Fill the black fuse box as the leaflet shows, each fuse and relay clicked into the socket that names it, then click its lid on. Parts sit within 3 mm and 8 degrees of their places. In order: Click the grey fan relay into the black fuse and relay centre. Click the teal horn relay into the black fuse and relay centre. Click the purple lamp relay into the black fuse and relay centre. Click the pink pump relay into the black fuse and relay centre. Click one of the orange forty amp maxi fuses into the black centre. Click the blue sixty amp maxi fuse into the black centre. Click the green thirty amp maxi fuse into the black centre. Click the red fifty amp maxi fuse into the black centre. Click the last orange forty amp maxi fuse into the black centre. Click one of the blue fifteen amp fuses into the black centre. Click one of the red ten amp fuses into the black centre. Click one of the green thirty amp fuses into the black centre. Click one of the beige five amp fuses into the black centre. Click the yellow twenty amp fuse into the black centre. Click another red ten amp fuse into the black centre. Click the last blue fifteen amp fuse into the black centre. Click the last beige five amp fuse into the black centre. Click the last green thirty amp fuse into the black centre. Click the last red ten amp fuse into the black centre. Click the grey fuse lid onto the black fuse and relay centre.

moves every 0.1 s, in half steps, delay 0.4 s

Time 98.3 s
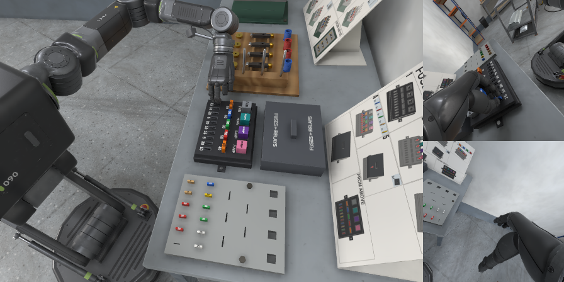C554 R429584256500600500590500457096t515488623i521606624m504606625r487607622l472604602e356565213 L495651403500600492517507598000t515461624i524447625m506446625r490457556l478458551e432603458

L499510496500486500500t501487495i498506497
L498512497501488502500i498507497m499507496
L499510498m500506497l501500500
L499508498
L500508500
L498510501t502488496i498508497
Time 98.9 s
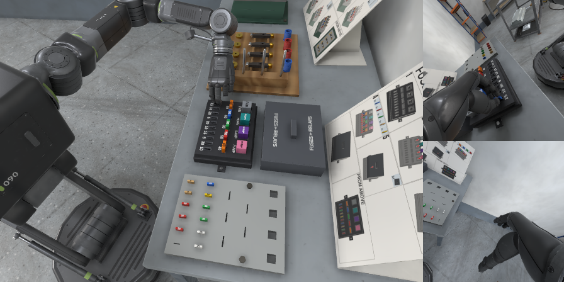C554 R429584256500600500590500457096t515488623i521606624m504606625r487607622l472604602e356565213 L495652402500600493512507599000t515460624i523447625m506447625r490457556l478458551e431602459

L498514501t502486495i498509496m500507497
Lt502484494i498510496
Li497511496m499508497
L497512502
Lm499508496
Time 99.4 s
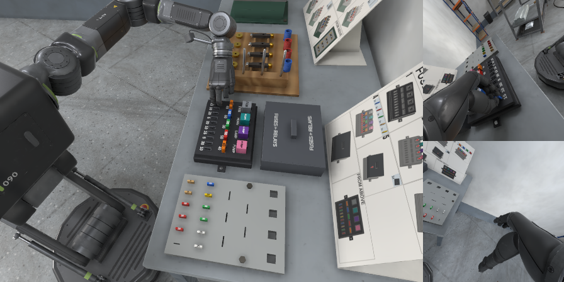C554 R429584256500600500590500457096t515488623i521606624m504606625r487607622l472604602e356565213 L495654402500600493510507599000t514459623i524447625m506447624r490457556l478458551e431602459

hold
L500506500
L502498499
L500494497
L500494497
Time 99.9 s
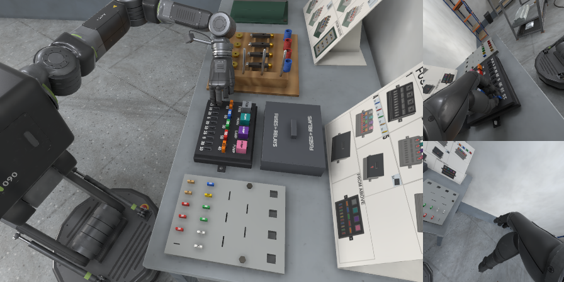C554 R428584256500600500590500457096t515488623i521606624m504606625r487607622l472604602e356565213 L495654402500600492510508599000t514458623i523446625m505448624r490457556l478458551e431602459

L499496498t503487495i498511495m500505497
L498502501t503490497i498509496m500504498l500500499
L498508501
L498512501
L498512501t502487495i498510496
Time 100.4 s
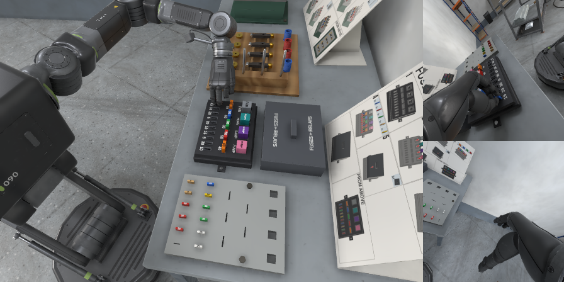C554 R429584256500600500590500457096t515488623i521606624m504606625r487607622l472604602e356565213 L495654402499600493510507599000t514459623i523446626m505448624r490457556l478458551e431602459

Lt503485494i498511495m500506497
Lt503484493i498512495
Lt503484494
hold
Lt503483494m500507497
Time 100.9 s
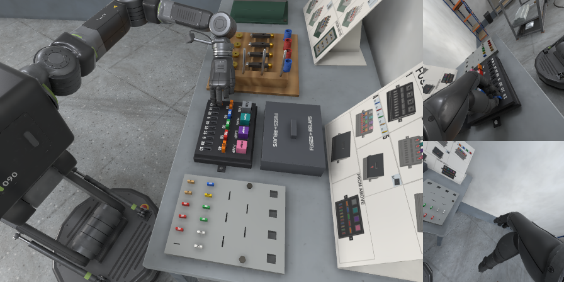C554 R428584256500600500590500457096t515488623i521606624m504606625r487607622l472604602e356565213 L495655402500600492510507599000t514459624i523447625m506448624r490457556l478458550e431602459

L498514501t504482492i496513494m500507496
L498520501
L497524502
L497526502t503481492i498511496m499508496
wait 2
L497520502
